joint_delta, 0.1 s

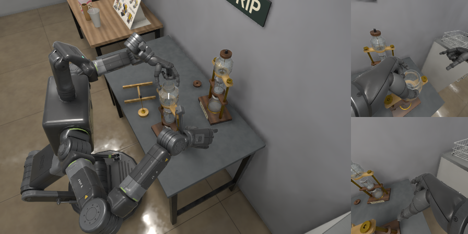R joints 139 69 -108 105 95 -51 75, 562 -261 368, 24 66 -71, 94 -34 0, 71, tips 15 -12 123, 15 104 124, 6 44 75, -10 40 66, -22 39 60. L joints 96 19 -41 111 64 -97 94, 476 -32 410, 2 -67 -74, -100 -4 1, 45, tips 15 -6 125, 15 -88 125, 6 -43 74, -10 -40 66, -21 -39 59. Torso joints 180. Base. Camera 336 -750 1138, 14 59 -79, 97 -23 0

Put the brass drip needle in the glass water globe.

R509489507509500484513484t500512501i500488501m500500500r500500500l500500500 L510508513494516492492501t500502500i500497500m500500499r500500499l500500500 B500500500
